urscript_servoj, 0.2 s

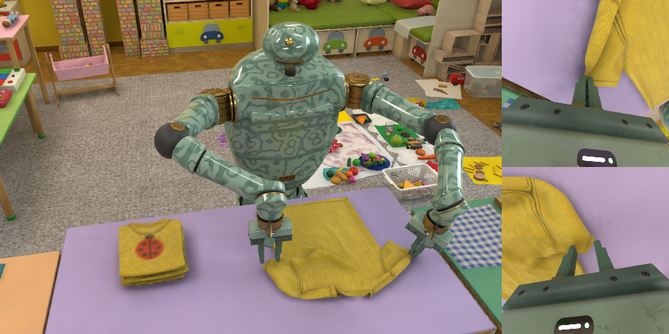R joints 120 34 -118 98 122 -80 87, 555 -174 787, 0 0 -100, -7 -100 0, 33. L joints 103 33 -99 64 137 -103 5, 614 236 767, -22 -15 -97, -80 -53 26, 3. Torso joints 169. Base. Camera 1423 -425 1683, -81 19 -55, 23 97 -1
servoj([2.1016, 0.5866, -2.0650, 1.7113, 2.1233, -1.4001, 1.5170]) # right
rq_move(178) # right
servoj([1.7965, 0.5763, -1.7239, 1.1172, 2.3970, -1.7906, 0.0815]) # left
rq_move(249) # left
set_torso([0.169])
set_base([0.000, 0.000, 0.0000])

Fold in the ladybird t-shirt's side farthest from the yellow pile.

servoj([2.1153, 0.5854, -2.0898, 1.7302, 2.1174, -1.3745, 1.6509]) # right
servoj([1.7963, 0.5762, -1.7237, 1.1168, 2.3975, -1.7912, 0.0804]) # left
rq_move(255) # left
